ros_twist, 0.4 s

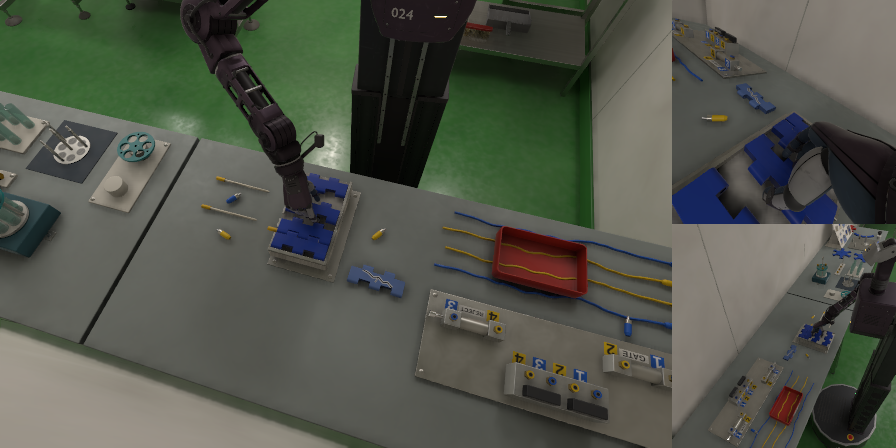R 305 -169 50, -10 33 -94, 99 16 -5, 27, tips 13 13 104, 12 69 104, 5 37 62, -8 34 55, -18 34 48. Base. Camera 706 -48 808, -43 -8 -90, -15 99 -2

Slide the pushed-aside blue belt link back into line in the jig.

twist: {linear: {x: -0.058, y: -0.002, z: 0.048}, angular: {x: 0.11, y: -0.24, z: -0.43}}
gripper: {position: 0.025}
thumb: {thumb_x: 0.000, thumb_y: 0.000, thumb_z: 0.000}
index: {index_x: 0.001, index_y: -0.014, index_z: 0.002}
middle: {middle_x: 0.000, middle_y: 0.000, middle_z: 0.000}
ring: {ring_x: 0.000, ring_y: 0.000, ring_z: 0.000}
little: {little_x: 0.000, little_y: 0.000, little_z: 0.000}
cmd_vel: {linear: {x: 0.000, y: 0.000}, angular: {z: 0.000}}
